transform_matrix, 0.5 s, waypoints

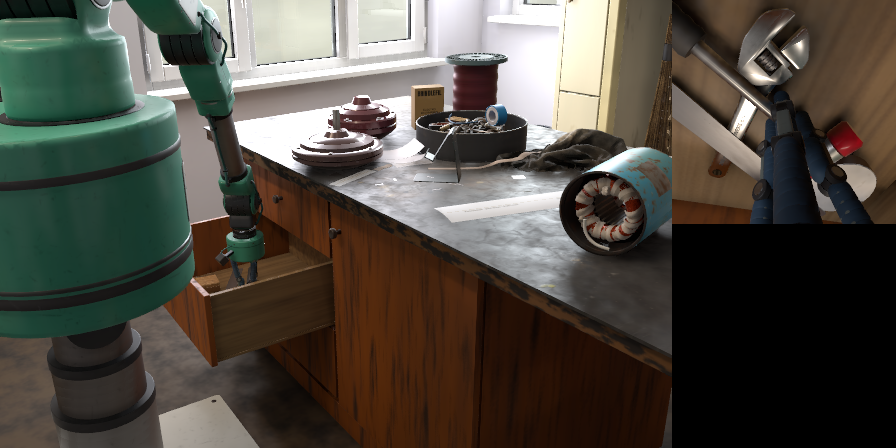R 505 592 18, 0 1 -100, 89 -46 0, 21. Camera -132 -1014 883, 47 81 -35, 86 -51 -4
matrix: 0.455 0.890 0.005 0.505 0.890 -0.455 0.013 0.592 0.013 -0.002 -1.000 0.018; gripper: 0.021

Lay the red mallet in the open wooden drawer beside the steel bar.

matrix: 0.457 0.890 0.004 0.505 0.889 -0.457 0.014 0.591 0.014 -0.002 -1.000 0.015; gripper: 0.036
